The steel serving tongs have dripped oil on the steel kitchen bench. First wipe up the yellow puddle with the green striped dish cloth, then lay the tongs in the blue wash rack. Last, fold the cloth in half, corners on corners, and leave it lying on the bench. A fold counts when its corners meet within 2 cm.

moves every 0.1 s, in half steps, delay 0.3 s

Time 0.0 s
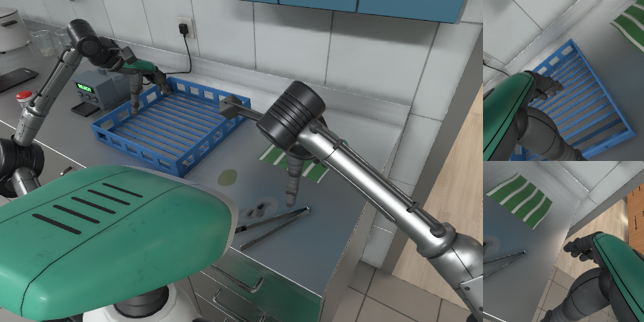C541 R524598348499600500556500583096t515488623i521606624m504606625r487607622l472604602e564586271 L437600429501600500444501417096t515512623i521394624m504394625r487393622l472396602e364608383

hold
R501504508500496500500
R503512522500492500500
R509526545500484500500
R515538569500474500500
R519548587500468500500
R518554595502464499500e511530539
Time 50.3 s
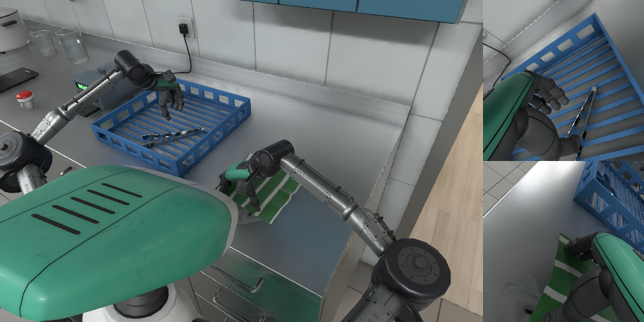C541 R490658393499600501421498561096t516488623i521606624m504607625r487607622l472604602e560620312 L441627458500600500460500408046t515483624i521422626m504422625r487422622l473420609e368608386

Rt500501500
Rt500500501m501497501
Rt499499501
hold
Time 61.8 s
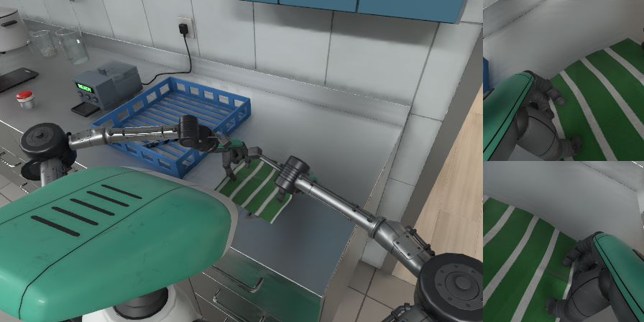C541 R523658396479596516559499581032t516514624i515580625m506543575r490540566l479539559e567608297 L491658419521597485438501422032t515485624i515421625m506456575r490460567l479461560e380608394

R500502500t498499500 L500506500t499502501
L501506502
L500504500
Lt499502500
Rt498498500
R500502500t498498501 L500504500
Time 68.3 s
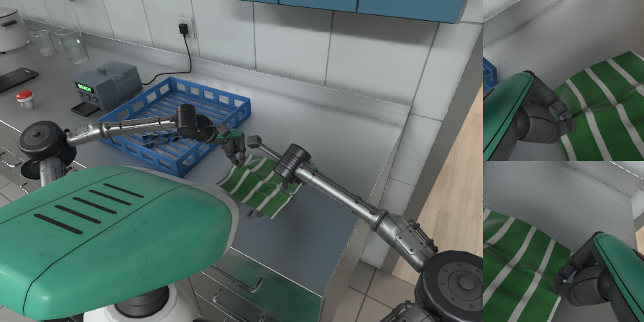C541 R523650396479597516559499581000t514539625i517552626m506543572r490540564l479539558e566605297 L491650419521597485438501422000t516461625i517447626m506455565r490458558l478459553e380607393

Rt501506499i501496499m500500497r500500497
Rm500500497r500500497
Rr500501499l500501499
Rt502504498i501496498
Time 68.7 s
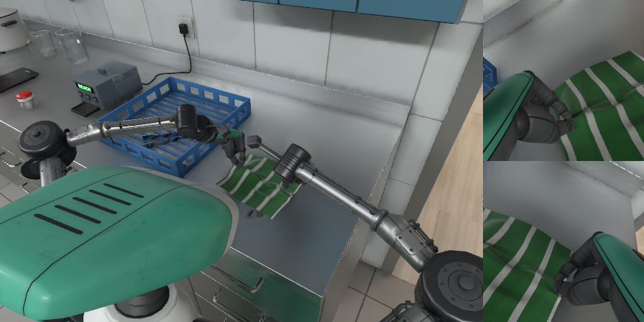C541 R523650396479597516559499581000t514541624i517552626m506544570r490540562l479539556e566605297 L491650419521597485438501422000t516461625i517447626m506455565r490458558l478459553e380607393

Rt501504498
Rt501503498i500498499m500500501r500500501l500500501
Rt501501499i500502500m500500503r500500502l500499502
Rt501503499m500500504r500499503l501499503
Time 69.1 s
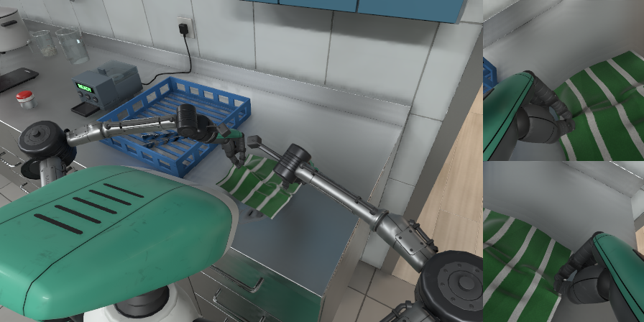C541 R523650396479597516559499581000t514540625i518550625m506544568r490541561l479540555e566605297 L491650419521597485438501422000t516461625i517447626m506455565r490458558l478459553e380607393

Rt501504499i500501500
Rt501505499
hold
Rt501504499
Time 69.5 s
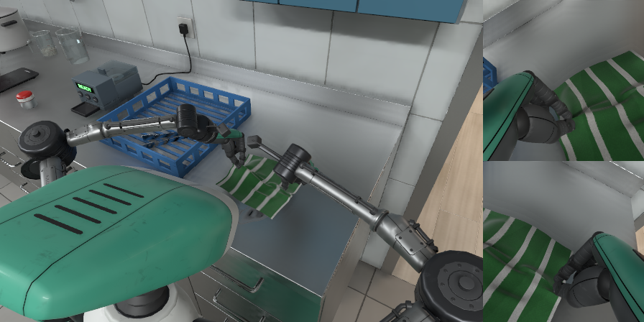C541 R523650396479597516559499581000t514539625i518549625m506544572r490540564l479539558e566605297 L491650419521597485438501422000t516461625i517447626m506455565r490458558l478459553e380607393

Ri500502500
Rt501503499r500500501
hold
Rm500500501
hold
Rt501504498
Rm500500499
Ri500501500m500500499r500500499
Rt500506499i500500499m500500498l500500499
R500500500t501506499i501500500m500500498r500500498
Rt501499500i500507502m500500499
R500502500t501486501i499520503m500500502r500500501l500500501
Rt500476500i497529501m500500503l500500502
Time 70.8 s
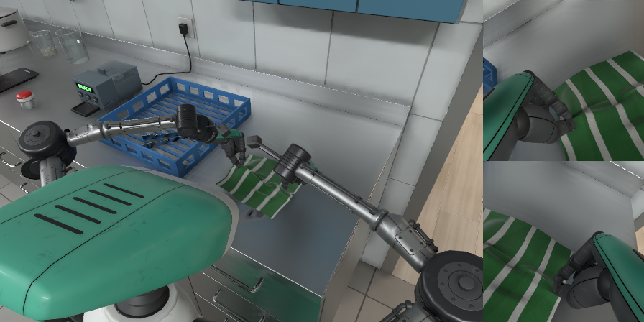C541 R523650396479597516559499581000t514539624i518549625m506544571r491540563l479539557e566605297 L491650419521597485438501422000t516461625i517447626m506455565r490458558l478459553e380607393

R500502500t500478499i497526500m500500503r500500502
R500502500t500487499i498517498r499500502
R500502500498500501500i499505498
R498502501
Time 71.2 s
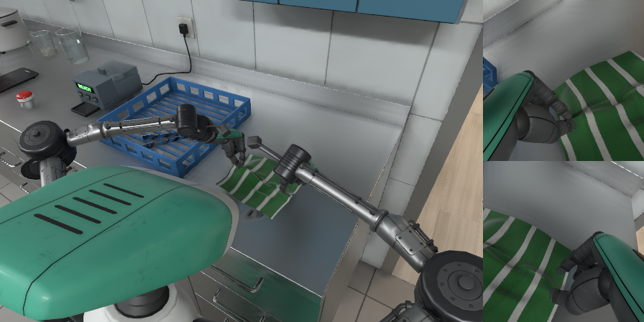C541 R523651396479597516559499581028t514517624i516577627m506544574r491540565l479539559e566605297 L491650419521597485438501422000t516461625i517447626m506455565r490458558l478459553e380607393

R498502501t501500500
R500502500i500499500
R500502500t500501500
R500502500498500501500
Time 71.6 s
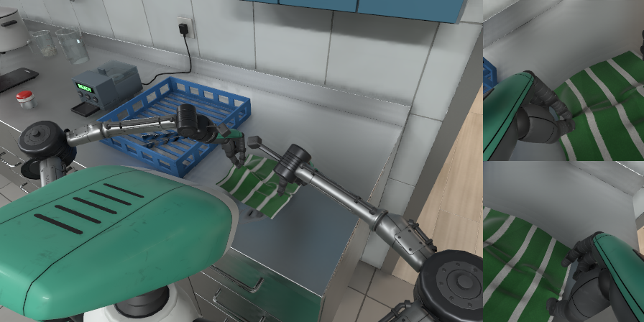C541 R523651397479597515559500581032t514514624i515579626m506544574r490540566l479539559e566606297 L491650419521597485438501422000t516461625i517447626m506455565r490458558l478459553e380607393

R498502501t500501501i500499500
R501502502
R501502502t500501500
R500506500e499494498
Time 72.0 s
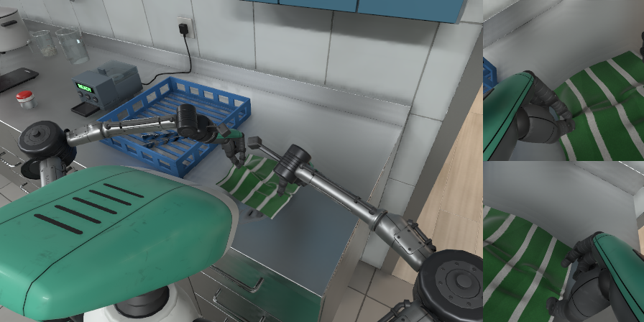C541 R523652397479597514559501581030t515515624i515578626m506544574r490540566l479539559e566606297 L491650419521597485438501422000t516461625i517447626m506455565r490458558l478459553e380607393

R500508500499498503500
R500512500
R500516500500500500500
R499520498 L500500500
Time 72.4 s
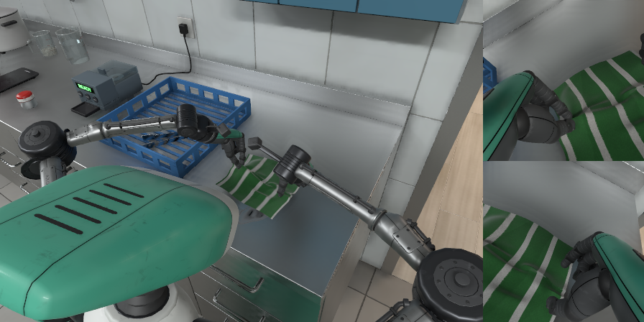C541 R523654397478597514558502582029t515516624i515577626m506544574r490540566l479539559e566605298 L491650419521597485438501422000t516461625i517447626m506455565r490458558l478459553e380607393

R499518498
R500516500
R500510500
hold
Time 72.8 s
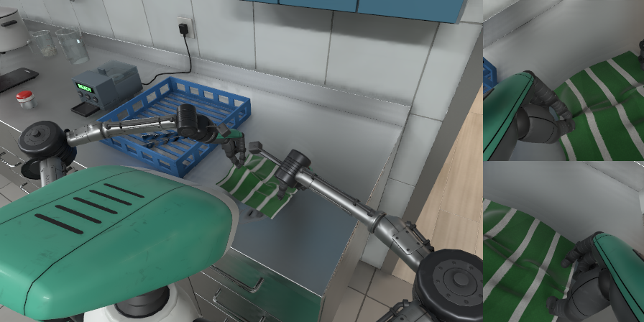C541 R523657397478597514558501581029t515516624i515577626m506544574r490540566l479539559e566607298 L491650419521597485438501422000t516461625i517447626m506455565r490458558l478459553e380607393

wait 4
Ri499500499
hold
hold
hold
R498504501500500500500
Rt500502501i500498501
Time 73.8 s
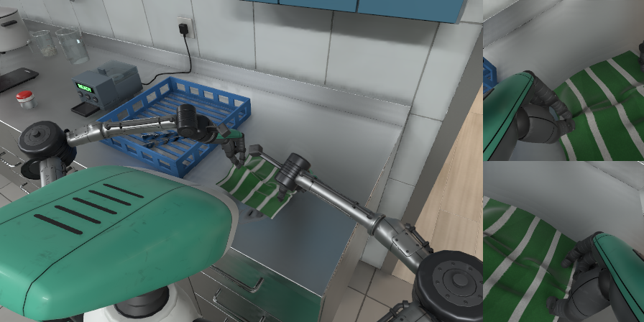C541 R523658397478597514558501581029t515516624i515577625m506544574r490540566l479539559e566608298 L491650419521597485438501422000t516461625i517447626m506455565r490458558l478459553e380607393

R499504498t500505500i500496501
hold
Rt500505500i500494500
R498506501500500500500t500504500i500494500
R497506499t500504500i500494500
Rt500504500i501494500
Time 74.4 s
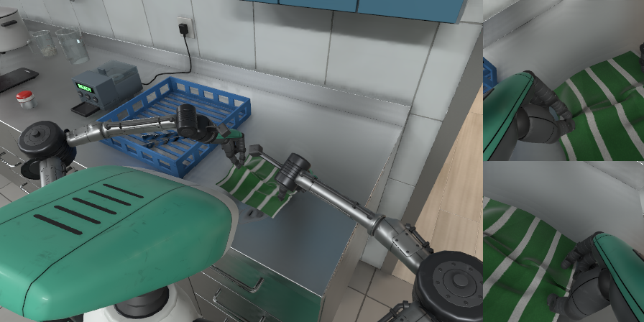C541 R523658397479597515558500581024t515521624i515575626m506544574r490540566l479539559e566608298 L491650419521597485438501422000t516461625i517447626m506455565r490458558l478459553e380607393

Rt499504500i500493500
Rt499504500
R500506500t499505500i500494500
Rt500505500i501493500
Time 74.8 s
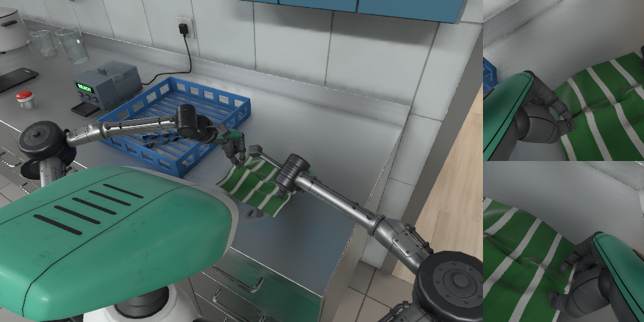C541 R523658397479596515558500581016t516524624i515568626m506543574r490540566l479539559e566608298 L491650419521597485438502422000t516461625i517447626m506455565r490458558l478459553e380607393

Rt500505500i501493500
Rt500505500i501493500
Rt499505500i500493500
Rt499505500i500493500
